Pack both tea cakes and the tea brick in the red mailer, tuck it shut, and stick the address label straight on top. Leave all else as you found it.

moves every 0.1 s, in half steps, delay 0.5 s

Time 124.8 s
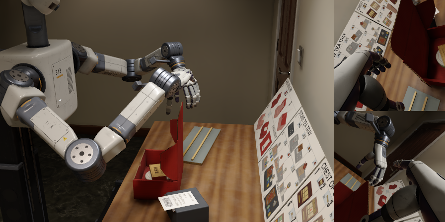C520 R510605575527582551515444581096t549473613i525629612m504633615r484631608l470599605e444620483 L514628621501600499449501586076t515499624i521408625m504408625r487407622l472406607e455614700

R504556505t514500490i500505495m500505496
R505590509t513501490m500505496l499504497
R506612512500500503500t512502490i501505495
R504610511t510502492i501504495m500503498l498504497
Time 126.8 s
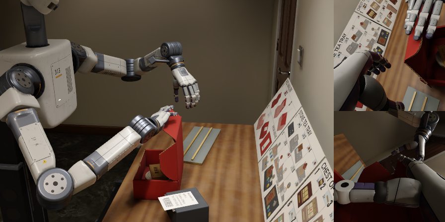C520 R497645579551572547498447585096t612489564i527643598m504651604r483643600l468607601e420641480 L513628621501600499449501586076t515499624i521408625m504408625r487407622l472406607e454614700

R479414471503500512500t502504491i500498502l499504497
R479396439503500522500t501502492m501500501l499504496
R485400408504500534500i500499501l498504496 L498500499
R493404388505498539500l498504496
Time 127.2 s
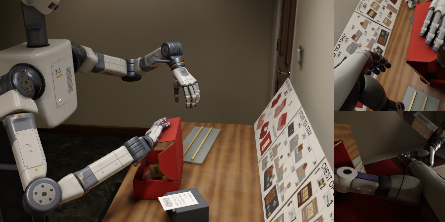C520 R497656579567558546485449585096t619495546i527644597m504651604r483642600l467611598e410648482 L513628621501600499449501586076t515499624i521408625m504408625r487407622l472406607e455614700

R493408388505498539500l498505495
R495422405504500534500l499504495
R497442429503500525500
R499468459502500517500l499503496
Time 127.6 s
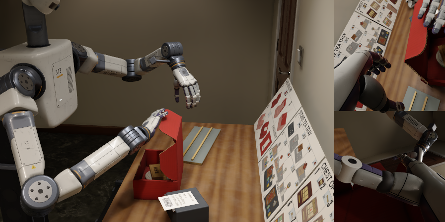C520 R494643574563562547489447584096t622501534i527642599m504651604r483643600l465615594e411641475 L514628621501600499449501586076t515499624i521408625m504408625r487407622l472406607e454614700

R501486483l499503496
hold
Rl499503496
hold
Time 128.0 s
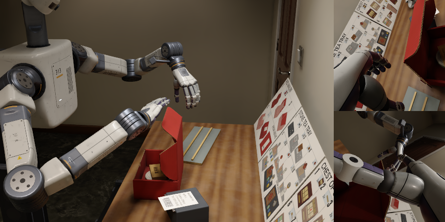C520 R491624551544575549504444583096t622501531i527641599m505651605r483643600l463621588e409626461 L514628621501600499449501586076t515499624i521408625m504408625r487407622l472406607e454614700

R504502498498504503500t490490534i495463524m499451521r504452522l507483515 L500504497
R512502497491510511500t469486562i494453526m499443520l510473520 L500510490502498501500
R525502494483520522500t441490575i496459519 L499520482
R536500493476528532500t416504559i499481505r501491502 L500528474504496501500
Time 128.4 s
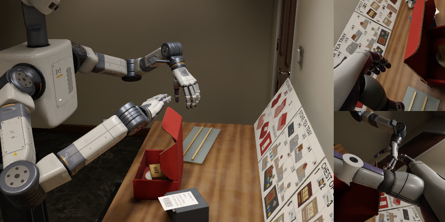C520 R491621547540577550507443582096t622501531i527641599m505651605r483643600l463622587e409624460 L514628621501600499449501586076t515499624i521408625m504408625r487407622l472406607e454614700

R541502489473532538500t423513532i500494501m500495500r501496500l501497502 L498534470506496502500
R544502489472536539500l501498501 L498534470506496502500
R544504489472536539500t480505502l501501500 L497534475503496502500
R544504489471536538500t495502500l501499501 L497532480500498500500
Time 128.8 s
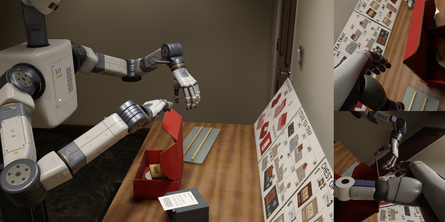C520 R492622547538581545513447584096t603488579i521604623m504602625r487600621l470602603e410623460 L513629620500600500449500586076t515499624i521408625m504408625r487407622l472406607e455614699

R538522494472536536500t499501500i500499500m500499500 L497530485
R530552500473536535500t500509501i500495500m500497500e554478532 L496528489497502498500
R514580508480528525500t500503500i500498500m500499500 L495526491
R502596514490518510500t499500500i500501500m500501500 L495526494495502496500
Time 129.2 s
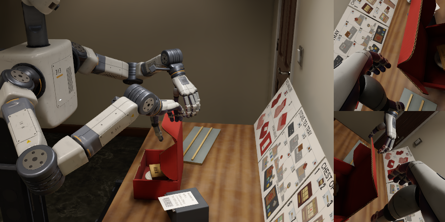C520 R500623544523595522543470585079t518499624i521593625m504593625r488593622l472595607e422614461 L513636615499600503447497585076t515499624i521408625m504408625r487407622l472406607e457617696

R491588518500506500500t500497499 L495524494
R489570517504500495500 L496520495496502499500
R494540511504498495500 L498512496
R498520506502498497500
